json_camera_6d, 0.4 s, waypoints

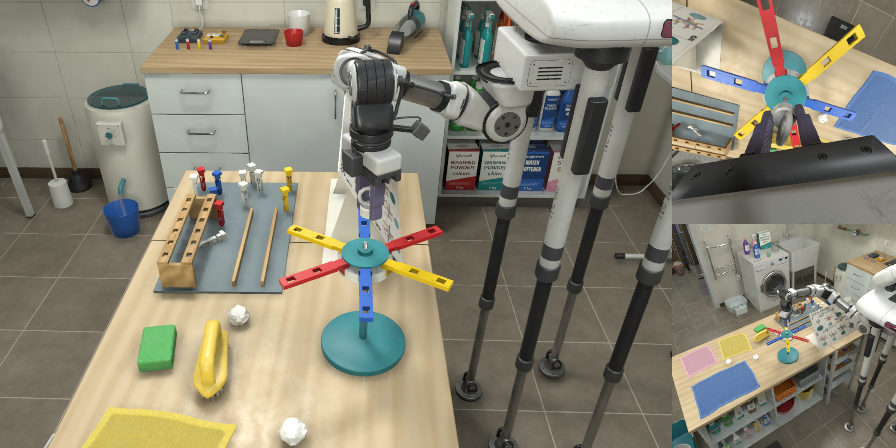R 57 -29 1018, 1 82 57, 49 49 -72, 31. Base. Camera 1741, -1 -82 -57
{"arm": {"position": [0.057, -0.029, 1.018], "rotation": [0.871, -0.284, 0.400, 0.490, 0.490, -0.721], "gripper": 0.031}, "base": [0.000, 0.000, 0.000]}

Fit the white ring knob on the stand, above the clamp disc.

{"arm": {"position": [0.057, -0.031, 1.019], "rotation": [0.873, -0.280, 0.400, 0.488, 0.493, -0.720], "gripper": 0.000}, "base": [0.007, 0.011, 0.000]}
